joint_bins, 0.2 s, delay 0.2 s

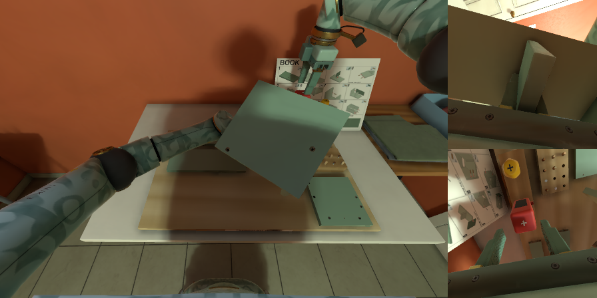R joints 113 16 -120 33 -95 108 -111, 654 -257 274, 0 1 -100, -100 1 0, 60. L joints 68 4 -77 64 -54 84 123, 389 -158 218, -62 -78 -1, -38 29 88, 15. Torso joints 324. Base. Head 0 50. Camera 149 0 556, 64 0 -77, 0 -100 0

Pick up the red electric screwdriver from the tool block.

128 128 128 128 128 128 128 138 127 130 122 125 132 134 146 0 128 128 128 128 128 128
